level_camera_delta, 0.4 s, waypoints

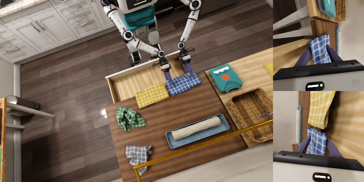R 124 1175 485, 27 50 -82, -16 87 47, 70. L 295 1177 554, 27 50 -83, 15 -87 -47, 68. Base. Camera 1976, -13 93 34, 99 14 0

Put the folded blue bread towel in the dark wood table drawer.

R498495505500500500488 L498496508500500500491
